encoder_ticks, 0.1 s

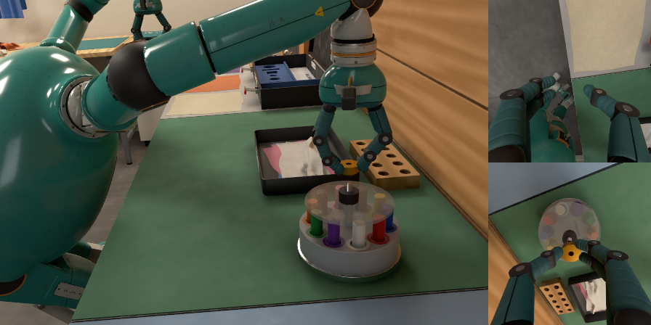R joints 108 129 -70 70 106 -105 -161, 299 -700 158, 0 0 -100, -66 75 0, 20, tips 0 -18 145, 12 16 146, -12 21 146. L joints 145 85 -70 108 -58 113 17, 426 245 232, 1 0 -100, 71 -71 0, 42, tips 0 30 146, 12 -29 147, -12 -29 146. Torso joints 296. Base. Camera -164 -1115 433, 51 76 -40, 81 -58 -7
3273,3519,1248,2842,3250,849,218,20,0,-18,145,12,16,146,-12,21,146,3698,3017,1249,3273,1390,3330,2245,42,0,30,146,12,-29,147,-12,-29,146,296,0,0,2048

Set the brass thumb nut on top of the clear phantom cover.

3271,3518,1246,2830,3247,849,205,5,0,2,137,12,0,140,-12,3,139,3698,3017,1249,3273,1390,3330,2245,42,0,30,146,12,-29,147,-12,-29,146,296,0,0,2048
